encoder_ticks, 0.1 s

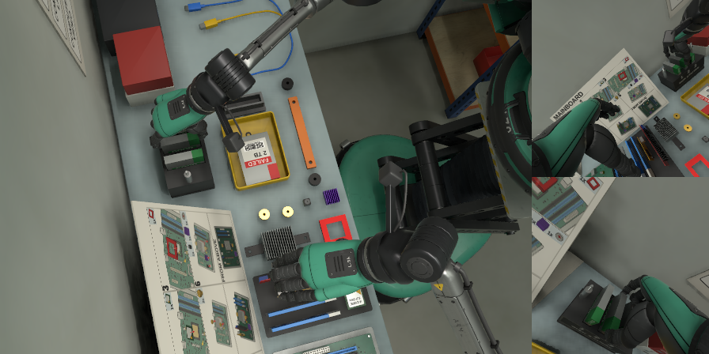R joints 79 23 -66 70 47 -70 38, 678 -87 110, -1 0 -100, 99 11 -1, 43, tips 16 8 124, 15 88 126, 7 45 63, -10 43 56, -22 41 51. L joints 78 56 -49 123 61 -97 55, 483 186 246, 0 0 -100, -100 0 0, 96, tips 15 12 123, 21 -106 124, 4 -106 125, -12 -107 122, -28 -104 102. Torso joints 239. Base. Camera 612 240 1026, -9 -25 -96, -99 14 6
2952,2309,1300,2848,2579,1252,2475,43,16,8,124,15,88,126,7,45,63,-10,43,56,-22,41,51,2934,2689,1490,3452,2745,947,2668,96,15,12,123,21,-106,124,4,-106,125,-12,-107,122,-28,-104,102,239,0,0,2048

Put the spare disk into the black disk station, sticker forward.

2939,2308,1297,2844,2571,1266,2477,29,19,48,116,19,47,118,7,45,63,-10,44,55,-21,41,52,2934,2687,1488,3449,2744,948,2667,96,15,12,123,21,-106,124,4,-106,125,-12,-107,122,-28,-104,102,239,0,0,2048
